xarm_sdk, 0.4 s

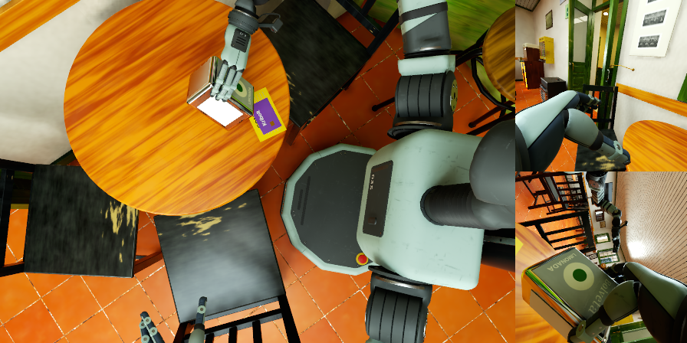R 485 -205 919, 44 51 -74, -20 86 47, 81, tips 14 -18 100, 18 92 102, 4 92 104, -10 91 101. L 472 255 1057, 42 -76 -50, -91 -38 -18, 81, tips 13 10 103, 18 -89 104, 3 -89 105, -11 -90 102. Camera 363 55 1709, 1 -9 -100, -99 -17 0
right.set_servo_cartesian([484.9, -204.6, 919.4, 147.7, 28.6, 176.2])
right.set_gripper_position(850)
right.move_thumb(14.1, -18.2, 99.6)
right.move_index(17.7, 92.2, 101.8)
right.move_middle(3.8, 92.0, 104.1)
right.move_ring(-10.4, 91.3, 101.3)
left.set_servo_cartesian([471.8, 254.9, 1056.9, -159.6, -58.0, -84.8])
left.set_gripper_position(850)
left.move_thumb(12.6, 10.3, 103.3)
left.move_index(17.8, -89.0, 104.3)
left.move_middle(3.4, -89.5, 105.3)
left.move_ring(-10.6, -90.1, 102.1)

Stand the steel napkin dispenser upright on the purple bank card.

right.set_servo_cartesian([448.3, -207.4, 919.6, 143.3, 41.8, 184.5])
right.move_thumb(9.1, -2.9, 103.7)
right.move_index(16.7, 76.5, 105.8)
right.move_middle(3.8, 81.4, 105.6)
right.move_ring(-10.3, 84.7, 103.1)
left.set_servo_cartesian([471.5, 255.4, 1056.8, -159.4, -58.0, -84.9])
